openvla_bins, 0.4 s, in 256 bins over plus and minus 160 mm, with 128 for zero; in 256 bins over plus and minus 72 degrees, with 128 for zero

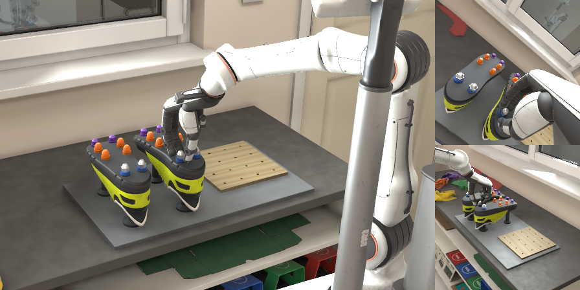R -88 17 1784, -4 90 43, -60 -37 71, 26, tips 21 43 177, 34 90 178, 9 90 178, -14 57 94, -30 55 85. Base. Camera 981, 4 -90 -44

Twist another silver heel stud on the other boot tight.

127 128 129 128 129 128 25 128 134 128 128 123 128 128 123 128 128 128 128 128 128 128 128 128 128
